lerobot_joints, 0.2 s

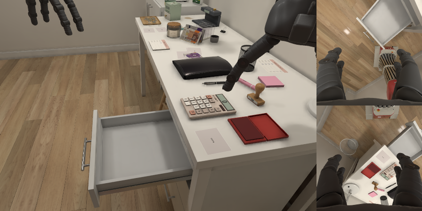R joints 146 35 -109 87 123 -98 -41, 551 -196 1003, 0 0 -100, 0 100 0, 126, tips 18 -74 147, 18 74 147, -18 74 147, -18 -74 147. L joints 157 49 -124 84 -59 103 -62, 542 364 1024, 0 0 -100, 0 -100 0, 126, tips 18 74 147, 18 -74 147, -18 -74 147, -18 74 147. Torso joints 220. Camera 204 -191 1191, 67 43 -60, 55 -83 1
{"right_j1.pos": 145.5, "right_j2.pos": 35.1, "right_j3.pos": -108.9, "right_j4.pos": 87.5, "right_j5.pos": 122.6, "right_j6.pos": -98.0, "right_j7.pos": -40.9, "right_grip.pos": 100, "right_thumb_x.pos": 18.4, "right_thumb_y.pos": -73.8, "right_thumb_z.pos": 146.7, "right_index_x.pos": 18.4, "right_index_y.pos": 73.6, "right_index_z.pos": 146.7, "right_middle_x.pos": -18.4, "right_middle_y.pos": 73.6, "right_middle_z.pos": 146.7, "right_ring_x.pos": -18.4, "right_ring_y.pos": -73.6, "right_ring_z.pos": 146.7, "left_j1.pos": 156.9, "left_j2.pos": 48.6, "left_j3.pos": -123.5, "left_j4.pos": 83.6, "left_j5.pos": -58.9, "left_j6.pos": 102.5, "left_j7.pos": -61.5, "left_grip.pos": 100, "left_thumb_x.pos": 18.4, "left_thumb_y.pos": 74.0, "left_thumb_z.pos": 146.6, "left_index_x.pos": 18.4, "left_index_y.pos": -74.1, "left_index_z.pos": 146.5, "left_middle_x.pos": -18.4, "left_middle_y.pos": -74.1, "left_middle_z.pos": 146.5, "left_ring_x.pos": -18.4, "left_ring_y.pos": 74.1, "left_ring_z.pos": 146.5, "t1.pos": 219.8}

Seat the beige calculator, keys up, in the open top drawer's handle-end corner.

{"right_j1.pos": 145.5, "right_j2.pos": 35.0, "right_j3.pos": -108.8, "right_j4.pos": 87.4, "right_j5.pos": 122.6, "right_j6.pos": -98.1, "right_j7.pos": -41.0, "right_grip.pos": 100, "right_thumb_x.pos": 18.4, "right_thumb_y.pos": -73.8, "right_thumb_z.pos": 146.7, "right_index_x.pos": 18.4, "right_index_y.pos": 73.6, "right_index_z.pos": 146.7, "right_middle_x.pos": -18.4, "right_middle_y.pos": 73.6, "right_middle_z.pos": 146.7, "right_ring_x.pos": -18.4, "right_ring_y.pos": -73.6, "right_ring_z.pos": 146.7, "left_j1.pos": 154.1, "left_j2.pos": 48.4, "left_j3.pos": -120.3, "left_j4.pos": 84.0, "left_j5.pos": -60.3, "left_j6.pos": 102.4, "left_j7.pos": -60.7, "left_grip.pos": 100, "left_thumb_x.pos": 18.4, "left_thumb_y.pos": 74.0, "left_thumb_z.pos": 146.6, "left_index_x.pos": 18.4, "left_index_y.pos": -74.1, "left_index_z.pos": 146.5, "left_middle_x.pos": -18.4, "left_middle_y.pos": -74.1, "left_middle_z.pos": 146.5, "left_ring_x.pos": -18.4, "left_ring_y.pos": 74.1, "left_ring_z.pos": 146.5, "t1.pos": 219.8}
